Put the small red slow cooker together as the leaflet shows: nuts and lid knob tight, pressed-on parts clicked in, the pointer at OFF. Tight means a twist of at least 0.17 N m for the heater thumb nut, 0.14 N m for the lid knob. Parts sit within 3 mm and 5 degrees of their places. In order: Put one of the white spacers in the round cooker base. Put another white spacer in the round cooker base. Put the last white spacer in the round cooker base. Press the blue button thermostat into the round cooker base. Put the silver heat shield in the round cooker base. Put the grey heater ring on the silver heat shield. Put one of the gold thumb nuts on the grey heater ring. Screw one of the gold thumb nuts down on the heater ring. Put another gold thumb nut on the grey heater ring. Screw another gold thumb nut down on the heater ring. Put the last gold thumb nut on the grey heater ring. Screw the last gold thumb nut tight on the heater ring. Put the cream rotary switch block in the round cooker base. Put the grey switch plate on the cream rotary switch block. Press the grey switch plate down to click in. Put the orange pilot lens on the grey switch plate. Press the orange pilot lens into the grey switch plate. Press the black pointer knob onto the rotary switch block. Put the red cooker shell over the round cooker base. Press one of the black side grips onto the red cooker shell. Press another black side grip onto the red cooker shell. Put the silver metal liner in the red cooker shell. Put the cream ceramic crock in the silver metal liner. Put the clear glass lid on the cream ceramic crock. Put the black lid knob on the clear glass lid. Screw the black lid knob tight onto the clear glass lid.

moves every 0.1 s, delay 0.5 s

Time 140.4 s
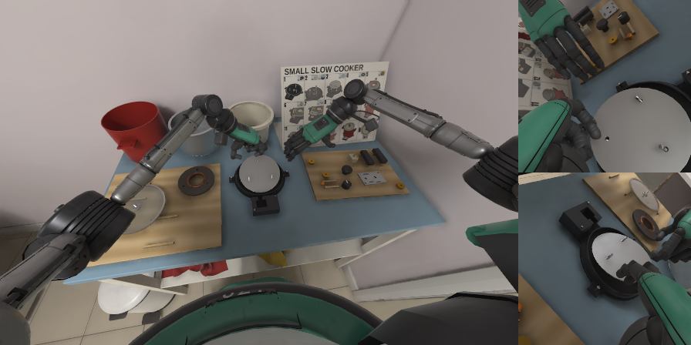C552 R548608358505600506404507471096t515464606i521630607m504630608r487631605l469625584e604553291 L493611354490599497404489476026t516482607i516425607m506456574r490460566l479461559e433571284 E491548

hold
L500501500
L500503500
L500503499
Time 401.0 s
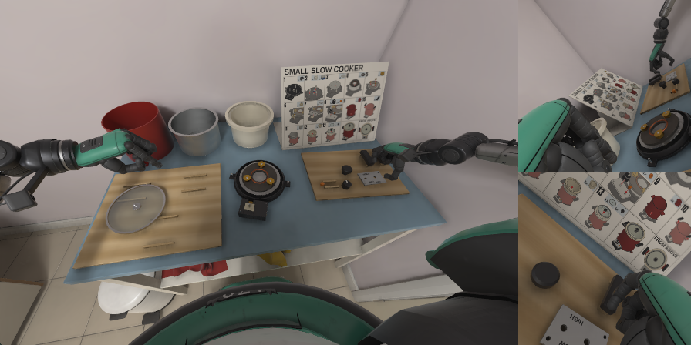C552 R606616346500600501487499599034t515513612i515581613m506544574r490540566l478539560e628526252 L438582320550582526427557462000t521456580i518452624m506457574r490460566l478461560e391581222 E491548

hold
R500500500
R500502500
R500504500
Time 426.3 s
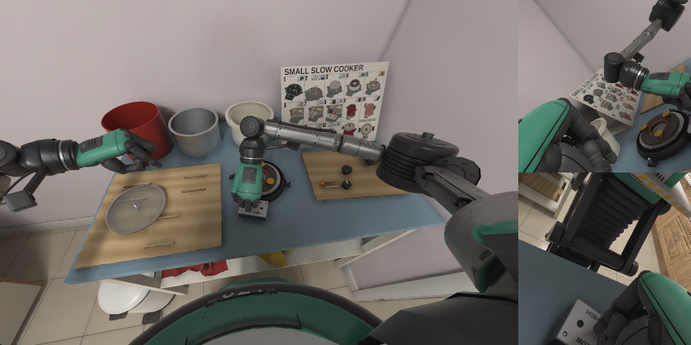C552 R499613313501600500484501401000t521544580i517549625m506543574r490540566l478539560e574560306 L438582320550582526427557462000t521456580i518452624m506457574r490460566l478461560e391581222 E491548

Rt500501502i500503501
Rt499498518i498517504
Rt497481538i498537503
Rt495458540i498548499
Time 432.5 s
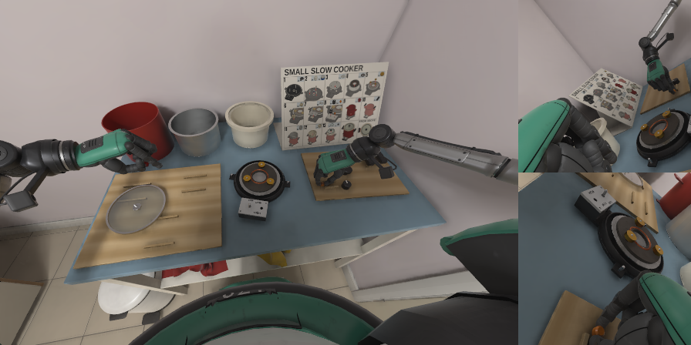C552 R558621337500600500400500505001t515534624i516557626m506544567r490540559l479540553e621547271 L438583321550582526427557462000t521456580i518452624m506457574r490460566l478461560e391581222 E491548

R454497478r500501499
R454496478
R454496478
R455497478
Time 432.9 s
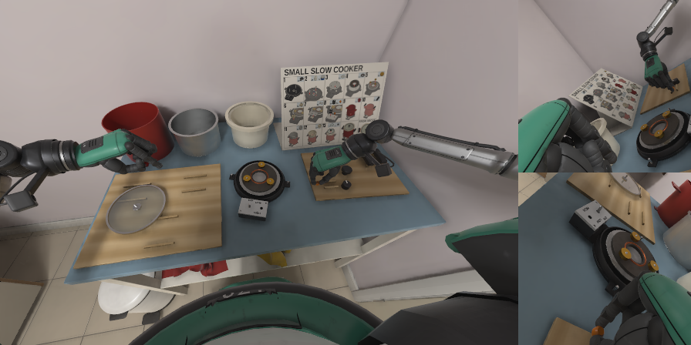C551 R547615332501600500400501505001t515534624i516557626m506544563r490541557l478542551e621546272 L438583321550582526427557462000t521456580i518452624m506457574r490460566l478461560e391581222 E491548

R456497478
R457496479e482512520
R464497483e483509518
R474497488
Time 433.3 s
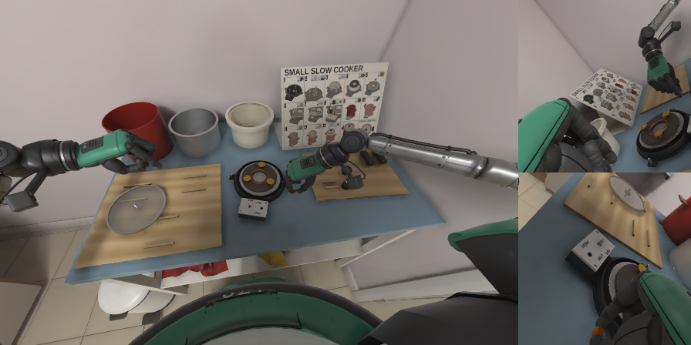C552 R526614323501600500400501505002t515534624i516557626m506545563r490542556l478542551e617550277 L438583321550582526427557462000t521456580i518452624m506457574r490460566l478461560e391581222 E491548

R485498492
R494499496
R499500499
hold
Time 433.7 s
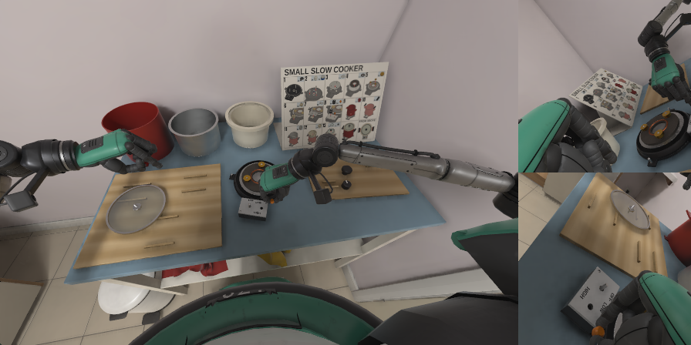C552 R509613314501600500400501505002t515534624i516557626m506545563r490542556l478542551e609555285 L438583320550582526427557461000t521456580i518452624m506457574r490460566l478461560e391581222 E491548

hold
R500503500501500502500
R501505500502500504500
R501504499
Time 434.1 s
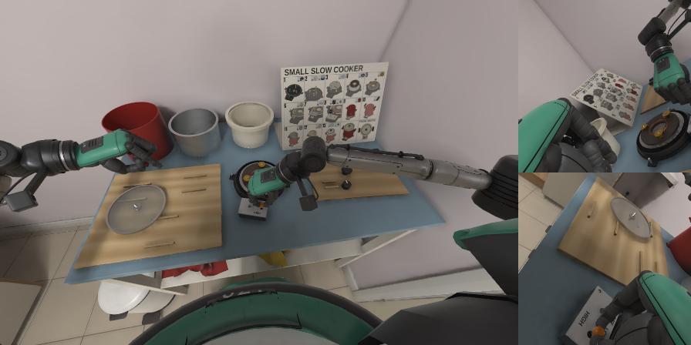C552 R504613312501600500400501505002t515534624i516557626m506545563r490542556l478542551e607557287 L438583321550582526427557462000t521456580i518452624m506457574r490460566l478461560e391581222 E491548

hold
R500500500500500501500
hold
hold
Rt503511497r500501499
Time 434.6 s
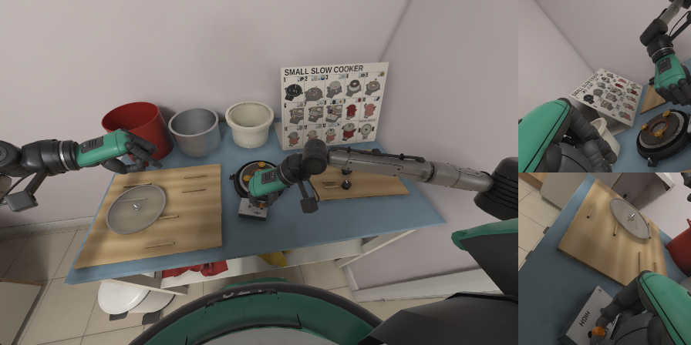C552 R505614312498600502400497505002t515534624i516557626m506545563r490542556l478542551e608557285 L438583321550582526427557462000t521456580i518452624m506457574r490460566l478461560e391581222 E491548

R499502500
R499504500
R499505499
R500504499
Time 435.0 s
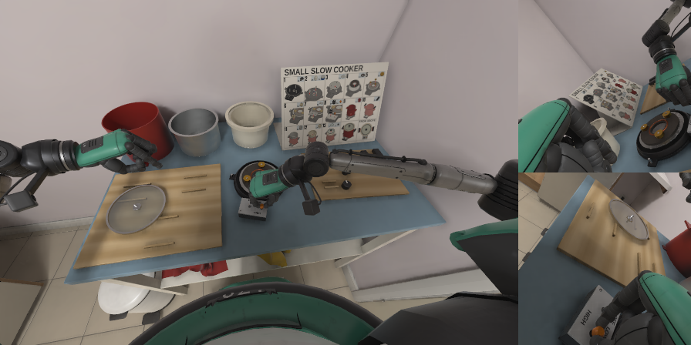C552 R505615312497600502400496505002t515534624i516557626m506545563r490542556l478542551e609557285 L438583321550582526427557462000t521456580i518452624m506457574r490460566l478461560e391581222 E491548

R500500500
hold
hold
hold
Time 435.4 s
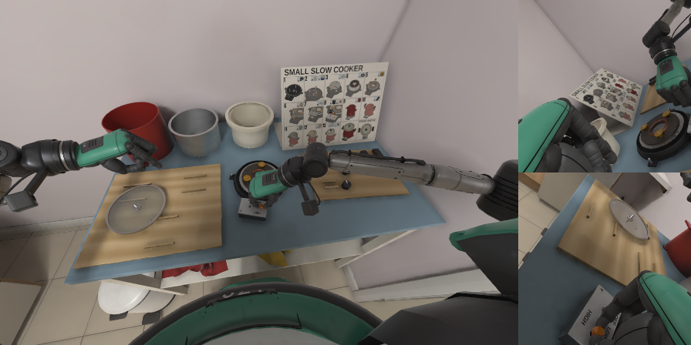C552 R504615312496600502400496505002t516534624i516557626m506545563r490543556l478542551e608557285 L438583321550582526427557462000t521456580i518452624m506457574r490460566l478461560e391581222 E491548

hold
hold
R500497499
R500495499
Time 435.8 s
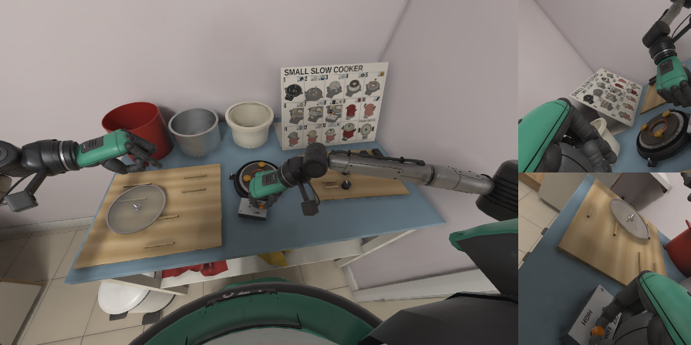C552 R504615312497600502400497505002t516534624i516557626m506545563r490543556l478542551e608557285 L438583321550582526427557462000t521456580i518452624m506457574r490460566l478461560e391581222 E491548

R500495500t501511497
hold
hold
hold
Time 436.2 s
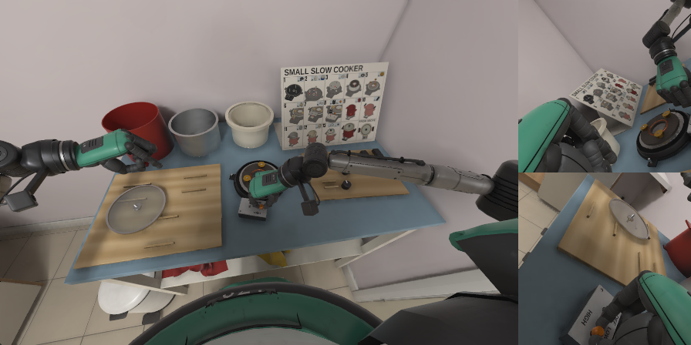C552 R504615312497600502400496505002t516534624i516557626m506545563r490543556l478542551e608557285 L438583321550582526427557462000t521456580i518452624m506457574r490460566l478461560e391581222 E491548

R500501500
R501502500501500499500
R501504500
R500505499501499499500
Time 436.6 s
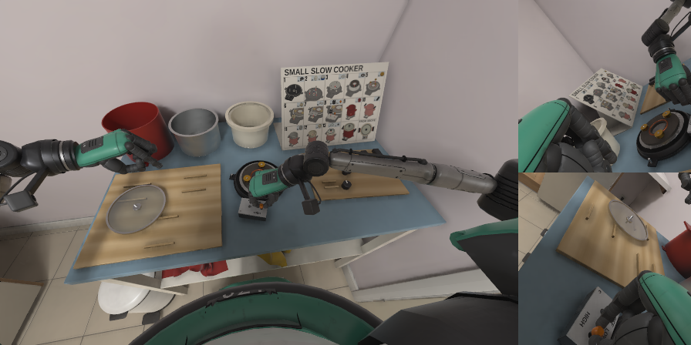C552 R504614312496600502400496505002t516534625i516557626m506545563r490543556l478542551e608557285 L438583321550582526427557462000t521456580i518452624m506457574r490460566l478461560e391581222 E491548

R500505499
hold
R500500500
hold
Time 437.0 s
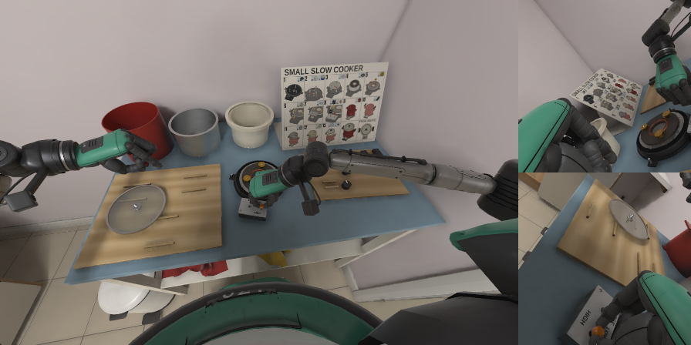C552 R505615312497600503400497505002t516534625i516557626m506545563r490543556l478542551e608557285 L438583321550582526427557462000t521456580i518452624m506457574r490460566l478461560e391581222 E491548

hold
hold
hold
hold
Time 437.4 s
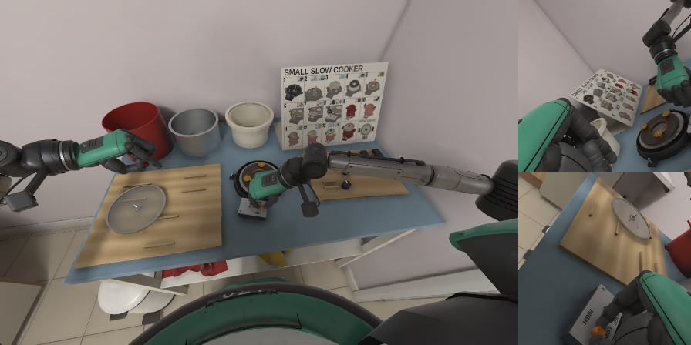C551 R504615312498600503400498504002t515534624i516557626m506545563r490543556l478542551e608558285 L438583321550582526427557462000t521456580i518452624m506457574r490460566l478461560e391581223 E491548

Rt500505499i501495499
R501499500t501500500i500499500
Rt500499500i500501500
Rt500498500i500501500
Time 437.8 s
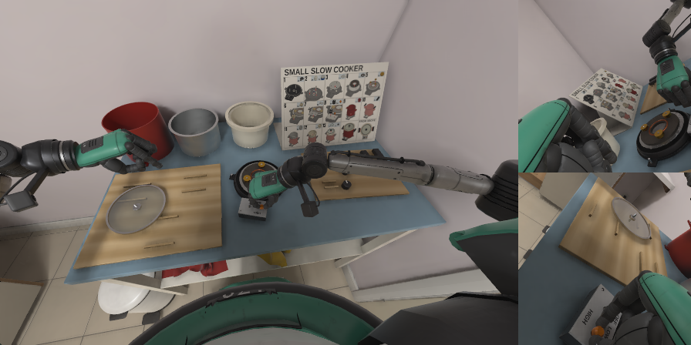C552 R504615312498600503400498504002t515534625i516557626m506545563r490543556l478542551e608558285 L438583321550582526427557462000t521456580i518452624m506457574r490460566l478461560e391581222 E491548

Rt500498500i500502500
Rt500497500i500503500
Rt500496499i499506499m500498503r500499504l500499503
Rt500498499m500498505
Rm500499508r500498507l501498506
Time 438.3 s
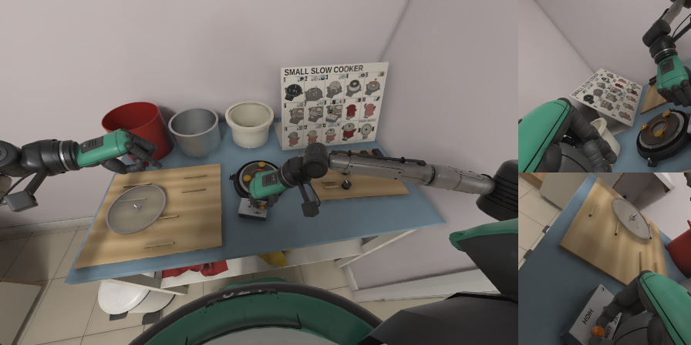C552 R505615312498600503400498504004t516532625i516559626m506545563r490543556l478542551e608557285 L438583321550582526427557462000t521456580i518452624m506457574r490460566l478461560e391581222 E491548

Ri500501500l500499503
Rm500500504r500501503l500500503
Rm500500502r500500502l500500502
R500496500m500500502r500500502
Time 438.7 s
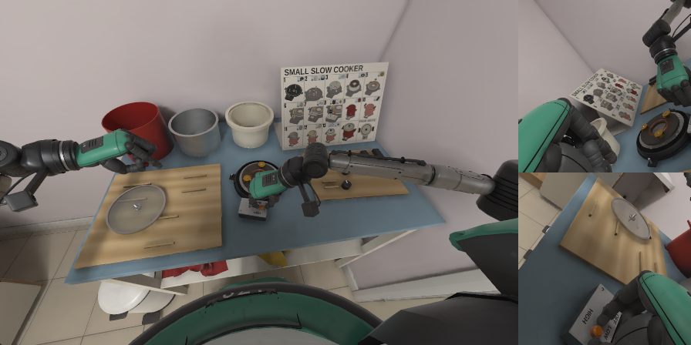C552 R505615312498600503400498504009t515529624i516563625m506544565r490542558l478541552e608557285 L438583321550582526427557462000t521456580i518452624m506457574r490460566l478461560e391581222 E491548

R500490500
R500486500m500501502r500499501l501500501
R500487500r500499501
R500491500
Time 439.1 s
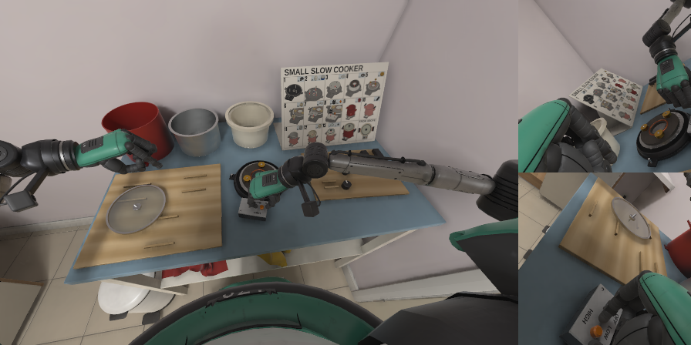C552 R505615312498600503400498504010t515529624i515565625m507543572r490541564l478540557e608557285 L438583321550582526427557462000t521456580i518452624m506457574r490460566l478461560e391581222 E491548

Rl500499501
hold
hold
Rt504502501i499504501m499500501
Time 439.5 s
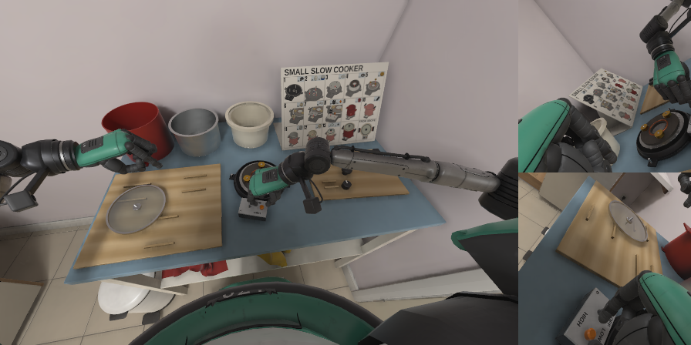C552 R505610312498600503400498504010t515529624i515565625m507544574r490540566l479540559e609556285 L438583321550582526427557462000t521456580i518452624m506457574r490460566l478461560e391581222 E491548

Rt526514498i499520501m499502517r500500505l500500501
Rt545532486i503551492m497527544r498510535l500500514
Rt545548469i508565477m496579543r494552554l493523540
Rt521555458i509550475m498598513r493596529l483566536
Rt494546462i509527480m501579481r495587499l480579509
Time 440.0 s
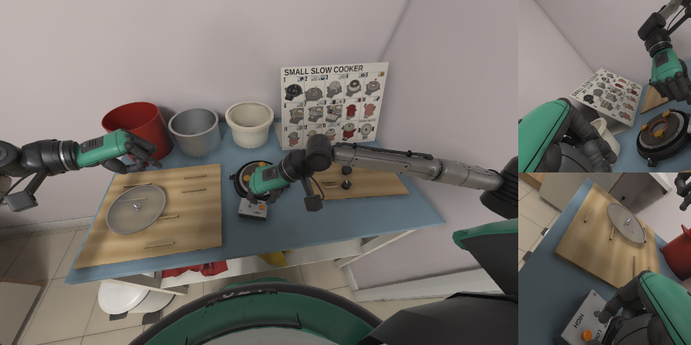C552 R505610312498600503400498504011t516529624i515566626m506544575r490540566l479539560e609556285 L438583321550582526427557462000t521456580i518452624m506457574r490460566l478461560e391581222 E491548

Rt488525479i505511490l487554489
Rt492508495i501501500m501509492
Rt499493506i494478518m500481514r500494504l500501499
Rt494478513i491445529m500433520r502454516l502483509
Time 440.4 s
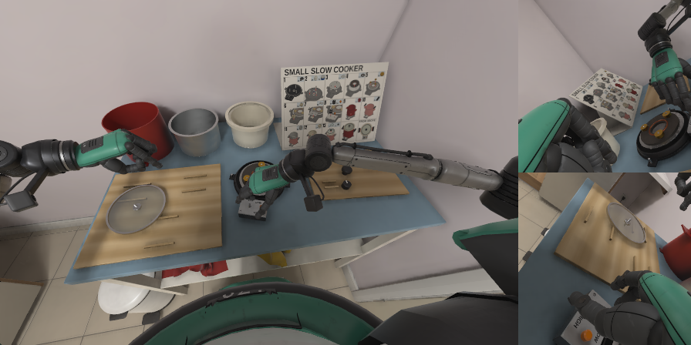C552 R505610312498600503400498504032t571577595i521632608m502616625r484591622l472563602e609556285 L438583321550582526427557462000t521456580i518452624m506457574r490460566l478461560e391581222 E491548

Rt483465512i492419521m501402488r505414496l511442507
Rt471457501i497435507m502422458r507417458l517427478
Rt473464493i501462497m501463453r505453451l514446462
Rt482479493i501490498l509481467
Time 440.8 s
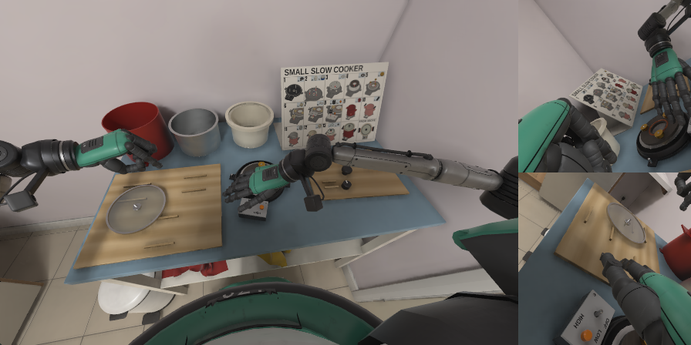C552 R505610312498600503400498504026t559600578i524636605m504646609r483636605l459617591e609556285 L438583321550582526427557462000t521456580i518452624m506457574r490460566l478461560e391581222 E491548

Rt492491497i500496499m501498492l503498487
Rt496496498r500500495l501500494
R500499500499500502500t497497498i500497499r500501496l500500495
R501499500497500506500i500497499m500500499
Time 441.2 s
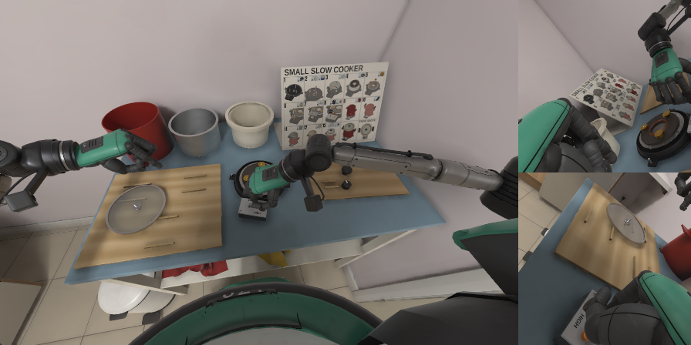C552 R505610312498600503400498504000t531555585i517554626m505546583r490541578l475540577e609556285 L438583321550582526427557462000t521456580i518452624m506457574r490460566l478461560e391581222 E491548

R503499501496500511500
R504499502495500515500i500499500
R504500502494500516500
R503500502494500515500i500499500
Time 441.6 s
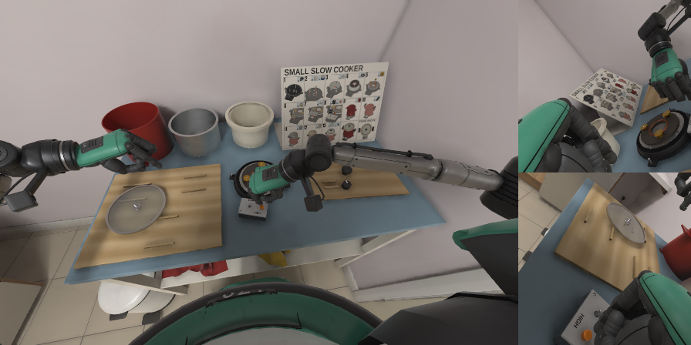C552 R505609312497600503400497504000t522545581i517550625m506544575r490540567l478538561e609556285 L438583321550582526427557462000t521456580i518452624m506457574r490460566l478461560e391581222 E491548

R502503502496500511500i500499500
R501509501498500506500
R500510499
hold
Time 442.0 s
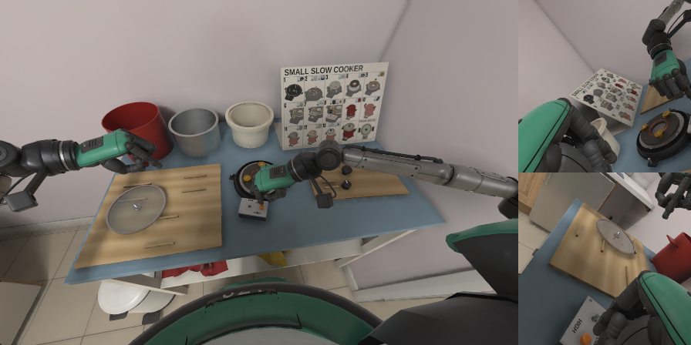C552 R505609312477597496403478505000t521544580i517549625m506544574r490541567l478538559e613555279 L438583321550582526427557462000t521456580i518452624m506457574r490460566l478461560e391581222 E491548

hold
R500500500
hold
R500501500
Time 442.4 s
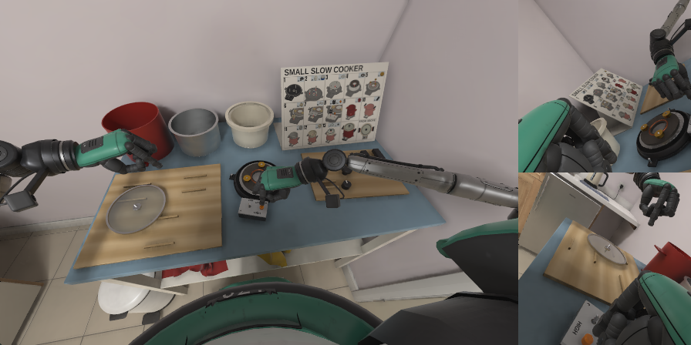C552 R505612313467594492406467506000t521544580i517547624m506544574r490541567l478538559e614557277 L438583321550582526427557462000t521456580i518452624m506457574r490460566l478461560e391581222 E491548

R500502500
R500504500501499500500
R500505500
R500505500500500500500
R500504500
R500506500
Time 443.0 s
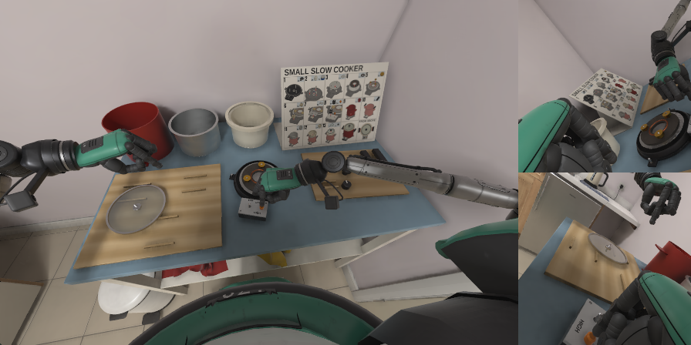C552 R505612313467594492406468506000t521544580i517547624m506544574r490541567l478538559e614557277 L438583321550582526427557462000t521456580i518452624m506457574r490460566l478461560e391581222 E491548

R500508500
R500509500i500502501
R501511500
R501512500
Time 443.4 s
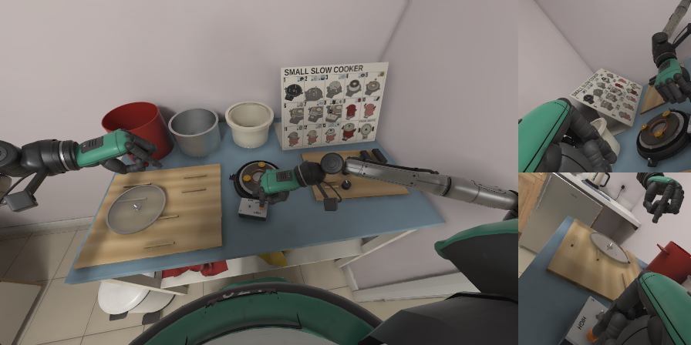C552 R505614313467594492406467505000t521544580i517547624m506544574r490541567l478538559e614558277 L438583321550582526427557462000t521456580i518452624m506457574r490460566l478461560e391581222 E491548

R500500501500500500500
R500500500
Ri499501500
hold
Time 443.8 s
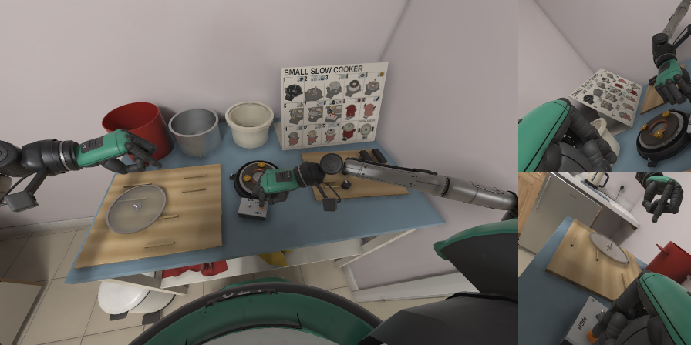C551 R505614313466594493406467505000t521544580i518547624m506544574r490541567l478538559e613559277 L438583321550582526427557462000t521456580i518452624m506457574r490460566l478461560e391581223 E491548

Ri499500500
hold
hold
R500501500499500499500i500501500
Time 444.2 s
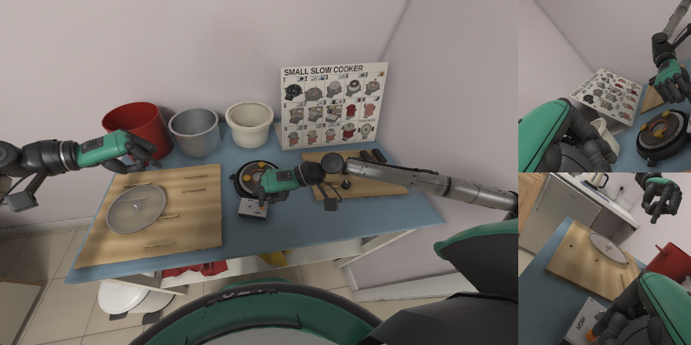C552 R505614313466594493406466505000t521544580i517548625m506544574r490541567l478538559e614558277 L438583320550582526427557461000t521456580i518452624m506457574r490460566l478461560e391581222 E491548

R501503500
R501505500
R501507499i499503501
R501508499i499504501
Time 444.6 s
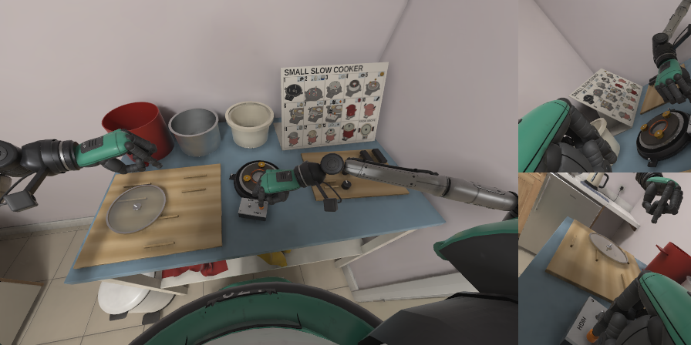C552 R505614313466594493406466505000t521544580i517548625m506544574r490541567l478538559e614558277 L438582321550582526427557462000t521456580i518452624m506457574r490460566l478461560e391581222 E491548

R500510500i499503501
R500511500
R501512499i500498499
R501514499500500499500i500498499
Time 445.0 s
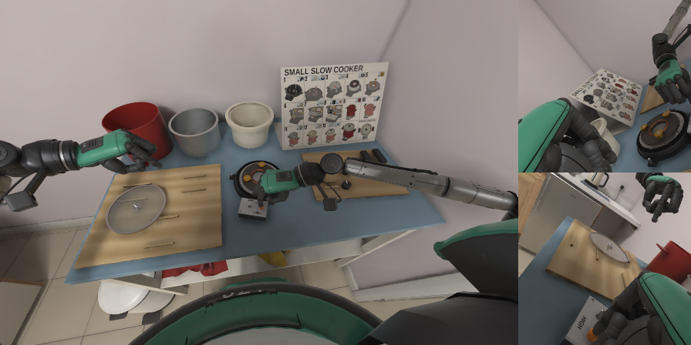C551 R505614313467594492406467505000t521544580i517549625m506544574r490541567l478538559e614559277 L438583321550582526427557462000t521456580i518452624m506457574r490460566l478461560e391581223 E491548

hold
R500500501500500500500i499503501
R501500500499500499500i500498500
Ri500497499
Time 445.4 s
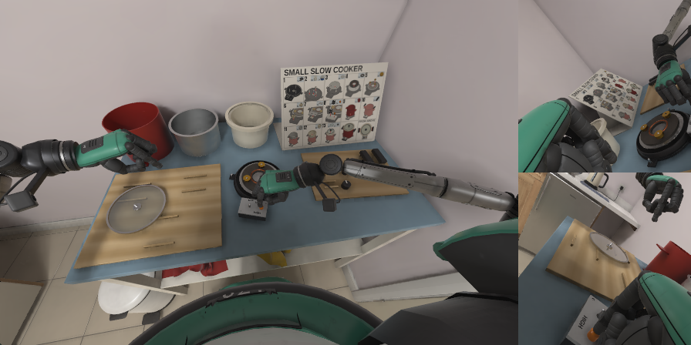C551 R505615313466594492406466505000t521544580i517550625m506544574r490541567l478538559e613559277 L438583321550582526427557462000t521456580i518452624m506457574r490460566l478461560e391581223 E491548

Ri500497499
R501502500i500498499
Ri500499499
Ri500498499
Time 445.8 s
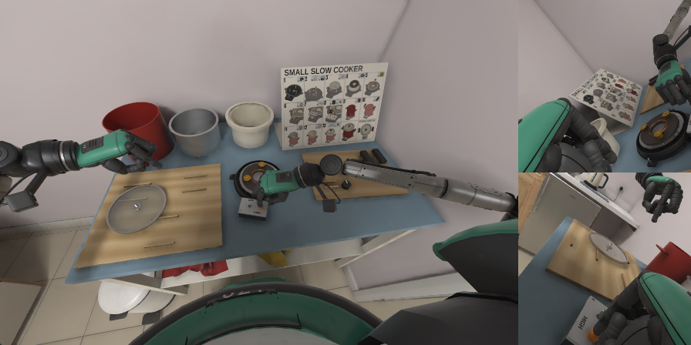C551 R505614313466594493406466505000t521544580i517549625m506544574r490541567l478538559e614559277 L438583321550582526427557462000t521456580i518452624m506457574r490460566l478461560e391581223 E491548

R501500499500500499500i500498499
R501497499i501493498
R501494500i501492497
R501492500i501495498
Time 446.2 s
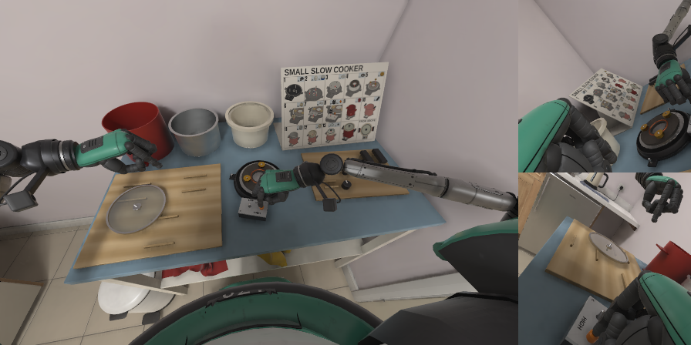C551 R505614313466594492406466505000t521544580i517548624m506544574r490541567l478538559e614559277 L438582321550582526427557462000t521456580i518452624m506457574r490460566l478461560e391581223 E491548

R500490500i500502501
R500488500i499506503
R500491500
hold
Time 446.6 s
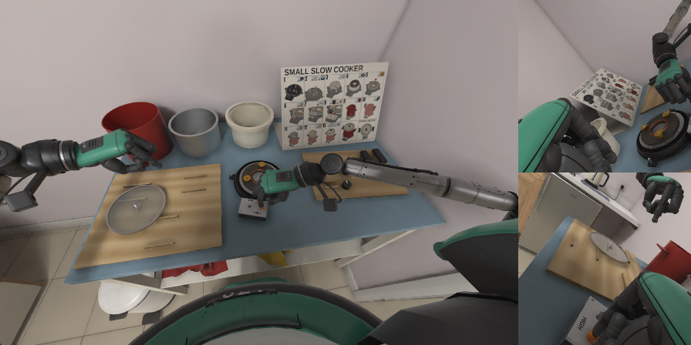C552 R505613313467594492406467505000t521544580i518543623m506544574r490541567l478538559e614558277 L438583321550582526427557462000t521456580i518452624m506457574r490460566l478461560e391581222 E491548

hold
hold
Rt500500505i499506502m500500502
Rt499495525i499524505m499502518
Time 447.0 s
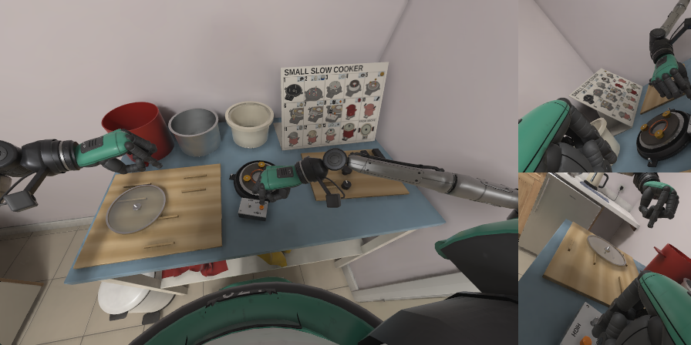C552 R505609313467594492406467505000t521544580i517547624m506544574r490541567l478538559e615557277 L438583321550582526427557462000t521456580i518452624m506457574r490460566l478461560e391581222 E491548

Rt496473542i501540504m498518539
Rt495449536i505545499m500550546l501501500
Rt496452517i505532496m501554531
Rt498469501i505520496m502539510
Rt499488497m501520500
Ri502507498
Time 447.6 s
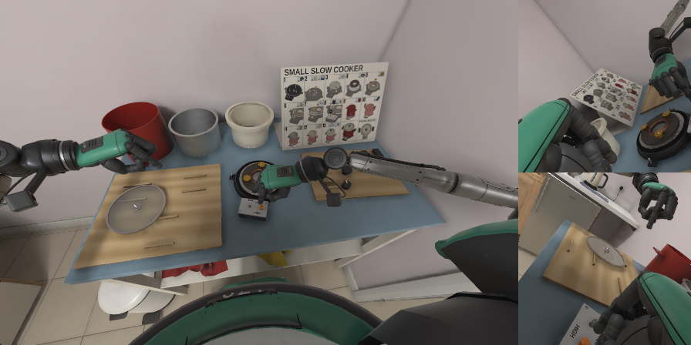C552 R505609313467594492406467505000t520543597i516563628m506544586r490541567l478538559e615557277 L438583321550582526427557462000t521456580i518452624m506457574r490460566l478461560e391581222 E491548

hold
Rt500503501i501499500m500499500
R502493500t500512502i500492501m500493500
R505483502500502499500t500517502i500488501m500488500
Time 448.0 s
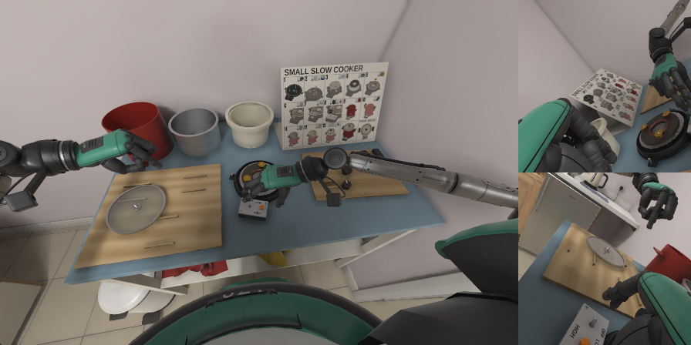C552 R505609313467594492406467505095t515490624i522601626m506600626r490541567l478539559e614557277 L438583321550582526427557462000t521456580i518452624m506457574r490460566l478461560e391581222 E491548

R514483505499507498500i500488500m500488500
R527492509499512497500t500510500i500489500m500488500
R535498511498516496500t500509500i500489500m500488500
R537499511498517495500t500511500i500489500m500488500
